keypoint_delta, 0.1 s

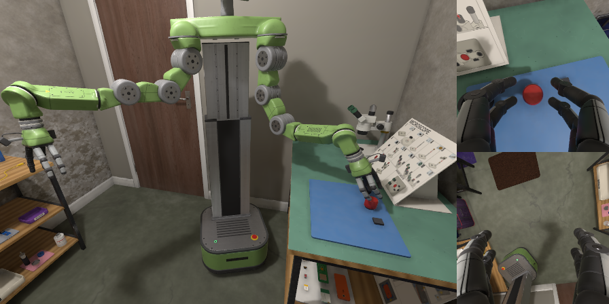R -649 353 652, 4 99 -14, -87 11 49, 126, tips 18 -74 147, 18 74 147, -18 74 147, -18 -74 147. L 557 505 689, 48 82 -30, -54 1 -84, 54, tips 19 35 147, 18 -34 146, -18 -34 147, -18 35 146. Base. Camera 1348, -1 42 91, 100 3 0

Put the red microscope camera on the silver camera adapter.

R500500500r500500500 L506520497496500494502501504t500502500i500496500m500496500r500502500 B500500500
